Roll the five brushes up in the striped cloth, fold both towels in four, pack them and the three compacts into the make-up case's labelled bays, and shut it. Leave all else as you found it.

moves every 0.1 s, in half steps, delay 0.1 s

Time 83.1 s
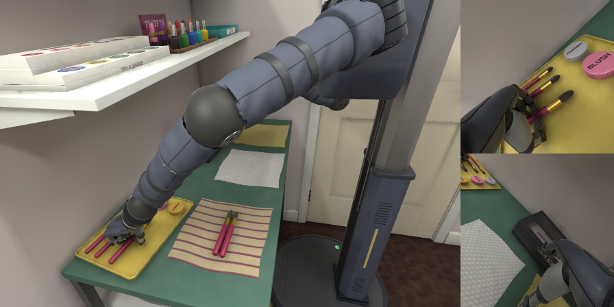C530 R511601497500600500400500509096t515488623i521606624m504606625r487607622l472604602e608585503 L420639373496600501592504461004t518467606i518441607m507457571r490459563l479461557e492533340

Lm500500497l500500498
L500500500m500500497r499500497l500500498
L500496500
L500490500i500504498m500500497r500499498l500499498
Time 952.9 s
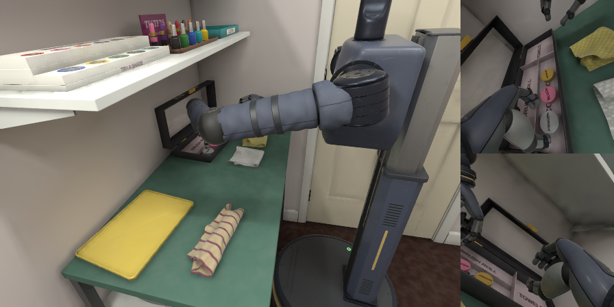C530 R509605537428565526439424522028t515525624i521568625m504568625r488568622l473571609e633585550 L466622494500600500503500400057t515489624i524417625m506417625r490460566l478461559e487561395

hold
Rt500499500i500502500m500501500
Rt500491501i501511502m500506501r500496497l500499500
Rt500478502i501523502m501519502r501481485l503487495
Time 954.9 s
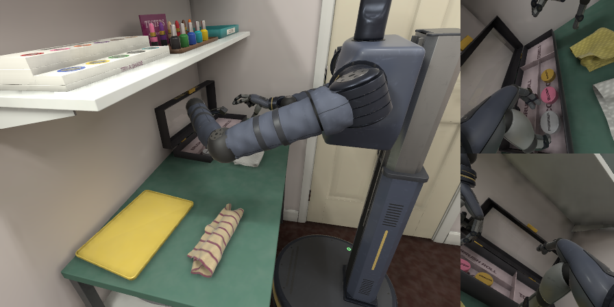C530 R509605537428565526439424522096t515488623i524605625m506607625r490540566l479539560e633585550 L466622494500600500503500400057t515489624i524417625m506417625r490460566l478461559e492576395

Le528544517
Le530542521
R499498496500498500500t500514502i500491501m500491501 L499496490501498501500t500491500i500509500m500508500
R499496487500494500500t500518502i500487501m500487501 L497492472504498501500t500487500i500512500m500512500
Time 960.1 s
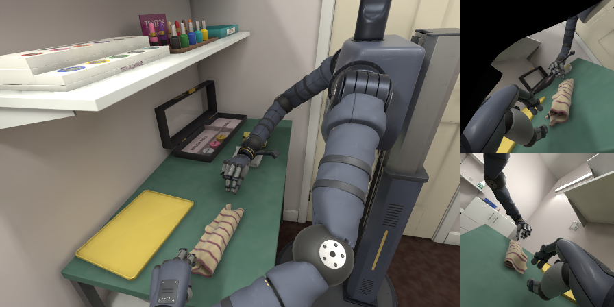C530 R495628414468570436469428437026t515526624i524567626m506567625r490540566l478539560e556595527 L468627338501575566498566425026t515473624i523433625m506432625r490460566l479461560e532588318

hold
L503500500500500500500
L500498500
hold
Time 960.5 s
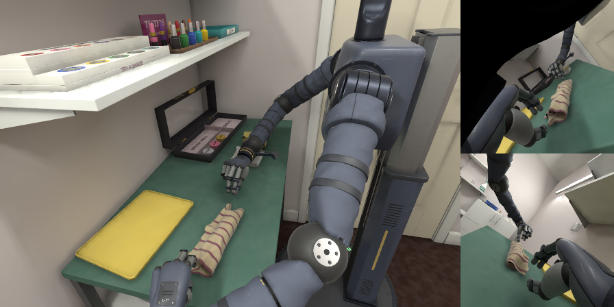C530 R495628413469570435470428437026t515526624i524567626m506567625r490540566l478539560e556595526 L469627338502574567498567426026t515473624i523433625m506432625r490460566l479461560e530588319

hold
hold
Re506508497
hold
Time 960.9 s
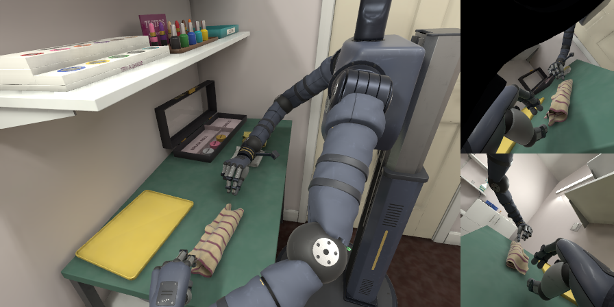C530 R495628413469570435470428437026t515526624i524567626m506567625r490540566l478539560e557596526 L468627338502574567498567426026t515473624i523433625m506432625r490460566l479461560e530588319

Re508510497
hold
Re510510496
R500498497501502499500t500493500i500507500m500506500 L500500500499498499500t500508500i500493500m500493500
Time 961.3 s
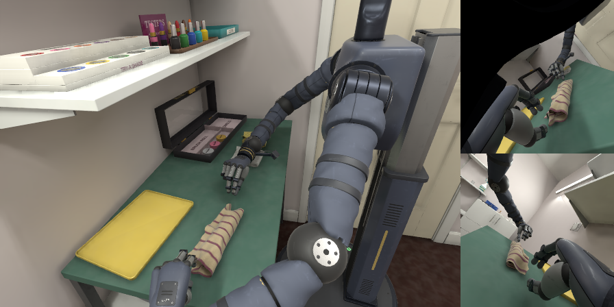C530 R495628413469570435470428437026t515526624i524567626m506567625r490540566l478539560e558597526 L468627338502574567498567426026t515473624i523433625m506432625r490460566l479461560e530588319

R500494494504508496500t500485500i500515500m500515500 L501496501496494499500t500516500i500484500m500485500
R500488489508516494500t500478500i500522500m500522500 L503492503492490500500t500520500i500480500m500480500
R500482483511524491500t500482500i500518500m500518500 L504486504489486497500t500515500e551490469
R501480482513528490500e448450493 L504486507487482496500
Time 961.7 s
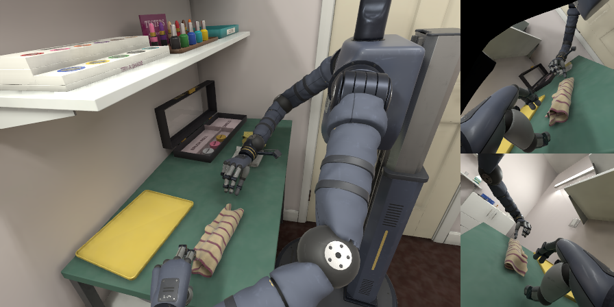C530 R495627412466573441462432437060t515510625i524585626m506585626r490540566l478539560e556595526 L469626338499577563502563423058t515489624i523416625m506416626r490460566l479461560e534588317

R500482483513530487500 L504486507486480494500
R497484483511530486500t500498500 L504488507486480494500
R498486482511528486500 L504488507486480494500
R498488482511528486500 L504490507489478494500
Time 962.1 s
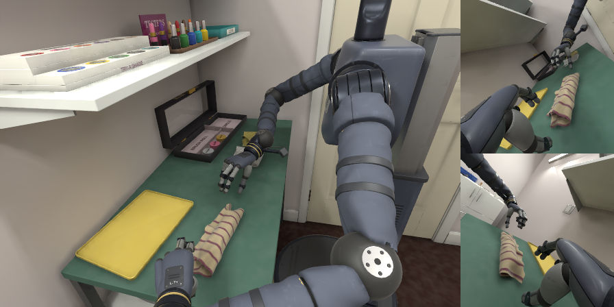C530 R494623408462581455443442443074t515502624i524591626m506591625r490540566l478539560e545586523 L469624339494584554516554417068t515495624i523412625m506412625r490460566l479461560e545585311

R498490482510528484500e467484456 L504490510489478494500
R497490480507528484500e470488453 L504494510487478493500
R497492480506526486500 L504494510489476492500
R497494480504526484500 L506496508490476490500
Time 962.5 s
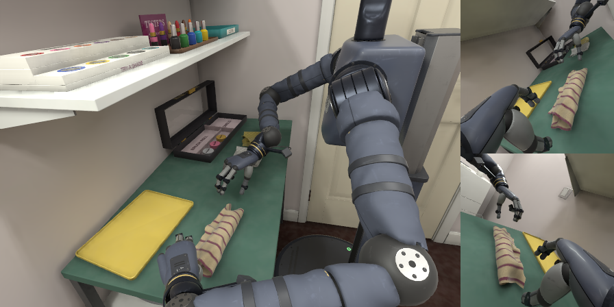C530 R494622405464588468426452453074t515502624i524591626m506591625r490540566l478539560e539582514 L470623341491589545532545417068t515495624i523412625m506412625r490460566l479461560e555583308

R498498482504526484500 L506498508490476490500e535486490
R498498482501526484500 L504500510490476490500e532484490
R497500480501526484500e503524452 L506500511491474489500e528484491
R496502482500526483500 L506500511491474489500
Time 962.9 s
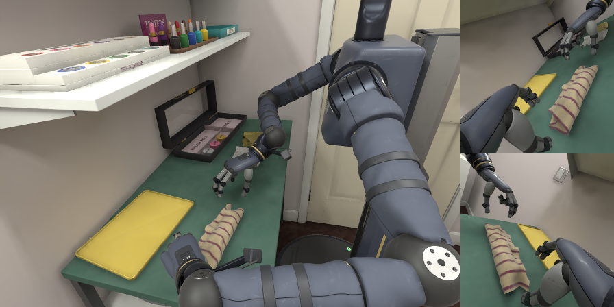C530 R493621401469592476413463468074t515502624i524591626m506591625r490540566l478539560e536584504 L471622342490593536550536421068t515495624i523412625m506412625r490460566l479461560e562580305

R496504482497524483500 L506502511490474487500
R496504482496524482500 L506504511490472487500
R496504482494524480500 L507504513491472486500
R496506482494524480500 L507506513491472486500e514486494
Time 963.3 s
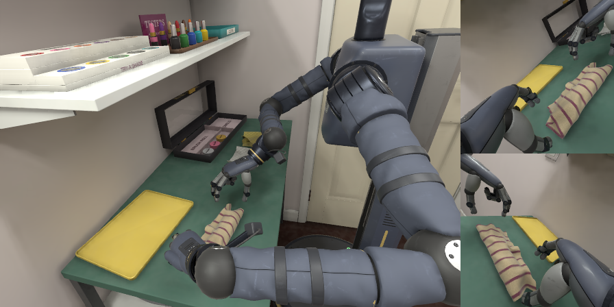C530 R493622397478595478404475485074t515502624i524591626m506591625r490540566l478539560e537588494 L472623344493596528568525431068t515495624i523412625m506412625r490460566l479461560e567576304

R496508482494526480500 L506506514491470486500e511498500
R496510482491524480500 L506506514491470486500e508506503
R496510484491522483500 L506506511494474486500e506506503
R496508487493518484500 L504506510497478489500e503502500
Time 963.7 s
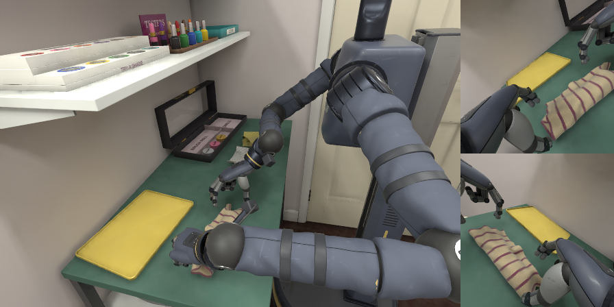C530 R492624393489596476401489504074t515502624i524591626m506591625r490540566l478539560e538591484 L474625347498598521583513446068t515495624i523412625m506412625r490460566l479461560e570575303

R499506490494514489500e497494483 L503504508497482492500e501504501
R499504493496508493500e493490493 L503504506497488494500e501508504
R499502499
hold
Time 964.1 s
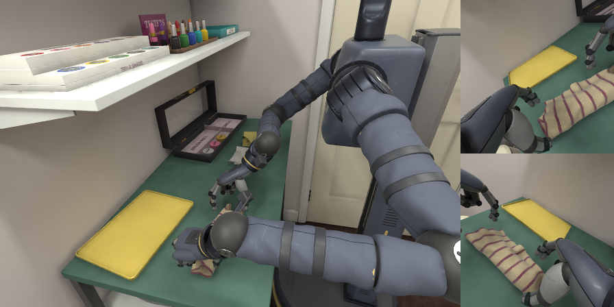C530 R492626391493596473401497513074t515502624i524591626m506591625r490540566l478539560e538591480 L474626348501598519589507456068t515495624i523412625m506412625r490460566l479461560e570576303

hold
R500506500 L501506501
R500512500 L501512501
R500518500 L501516501
R499520499 L501520501
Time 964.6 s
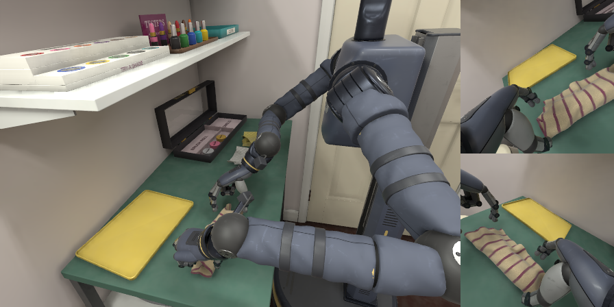C530 R492627391494596473401497512074t515502624i524591626m506591625r490540566l478539560e538591480 L475627348502598519589507456068t515495624i523412625m506412625r490460566l479461560e570577304

R499522499e499498501 L501524501
R499522499e494494503 L500522503
R497520500e499498501 L500520503
R499518501e503502500 L501516501
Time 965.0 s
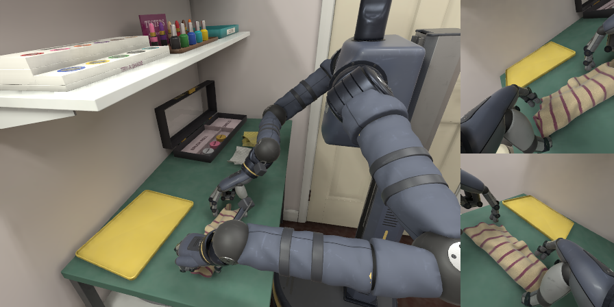C530 R491632391493596473401497512074t515502624i524591626m506591625r490540566l478539560e538591480 L475632349502598519589507456068t515495624i523412625m506412625r490460566l479461560e570578304

R500514500 L501514501
R500508500 L500508500
R500504500 L500504500
hold
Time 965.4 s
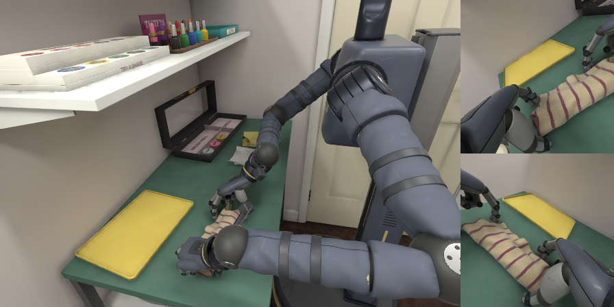C530 R491635391493596473401497512074t515502624i524591626m506591625r490540566l478539560e539592480 L475634349501598519589507456068t515495624i523412625m506412625r490460566l479461560e570578305

hold
hold
L503500500499500499500t500495500i500504500m500503500
Lt500487500i500512500m500512500
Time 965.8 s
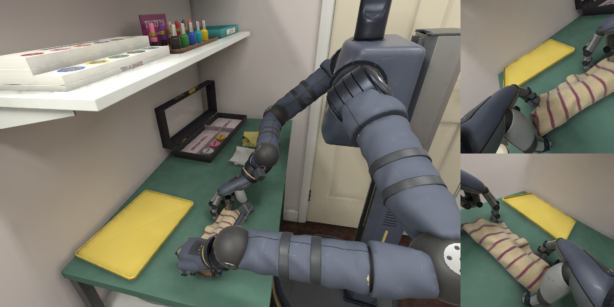C530 R491635391493596473401497512074t515502624i524591626m506591625r490540566l478539560e539592480 L475635349502598519589507456068t515495624i523412625m506412625r490460566l479461560e570578305

L503498500t500487500i500512500m500512500
L503498500t500488500i500512500m500512500
L503500500t500490500i500512500m500513500
L503500500t500491500i500507500m500506500
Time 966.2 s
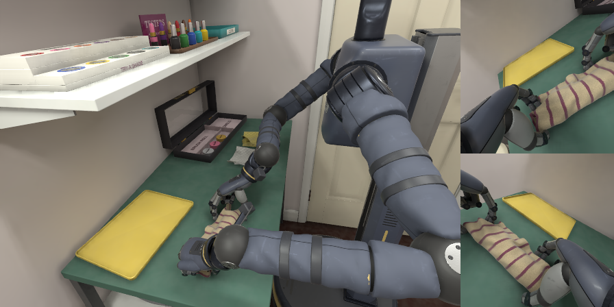C530 R491635391493596473401497512074t515502624i524591626m506591625r490540566l478539560e539592480 L475635349502598518589506456043t515482624i523424625m506424626r490460566l479461560e570578305

Lt500497500i500505500m500506500
Lt500498500i500503500m500503500
Li500501500m500502499
Lt500493498i500504499m500504498r500500498l500500499
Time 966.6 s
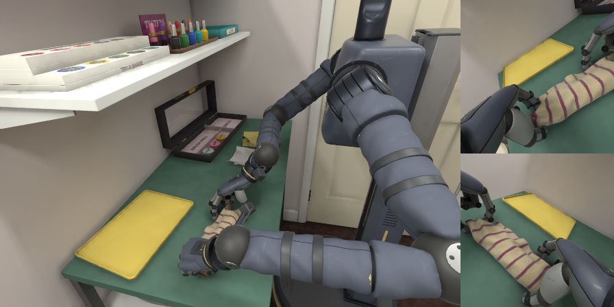C530 R491635391493596473401497512074t515502624i524591626m506591625r490540566l478539560e539592480 L476635349502598518589506456028t515475624i523432625m506432626r490460566l479461560e571578305

Lt501487497i499507498m500507497r500500497l501500497
Lt501487497
Li500505499m500505499r500500497
Lt500497500r500500497l501500498
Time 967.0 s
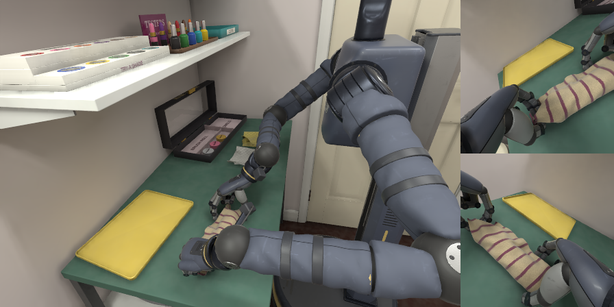C530 R491635391493596473401497512074t515502624i524591626m506591625r490540566l478539560e539592480 L476635349502598518589506456009t516463622i523439624m506439623r490460563l479460557e571578305

Lt500501501m500501501l500500498
Lt499503501i500500501m500500501r500500497l500500498
Lt499504501r500500497l500500498
Lt499504501m500500501r500499498l500499498
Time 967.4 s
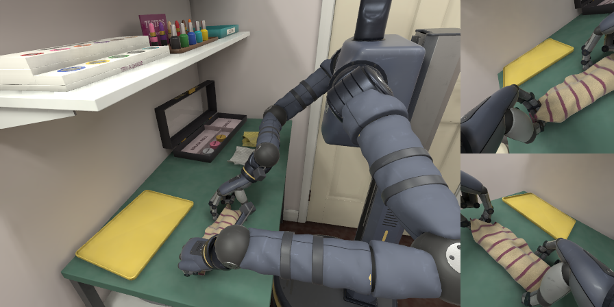C530 R491635391493596473401497512074t515502624i524591626m506591625r490540566l478539560e539592480 L476635349502598518589506456008t516463622i523440624m506441624r490460561l479460555e571578305

Lr499498500l500499500
Lt500503501i500499500m500499501r499499502l500500501
Lr500500503l500501502
Ll500501502
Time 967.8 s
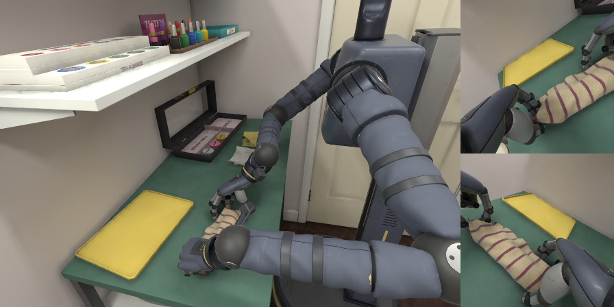C530 R491635391493596473401497512074t515502624i524591626m506591625r490540566l478539560e539592480 L476635349502598518589506456012t515467623i523440625m506440625r490459560l478460554e571578305

Lr500500503l501500502
Lt500501500l501500502
Lr500500502
Ll500500501
Ll500500501
Lr500500501
Lt500501501
